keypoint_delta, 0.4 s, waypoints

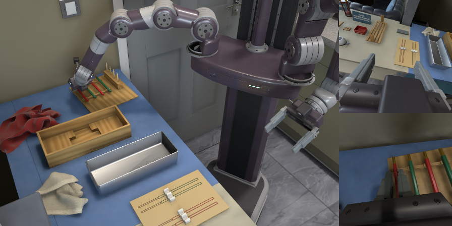R -444 929 1286, -39 75 54, 81 -1 59, 16. L 331 694 701, -74 47 -49, -56 -2 83, 94. Base. Camera 971, 0 65 76, 100 0 0

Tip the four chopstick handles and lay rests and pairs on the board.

R501505501499501498499502498 L500500500500500500500500500 B500500500
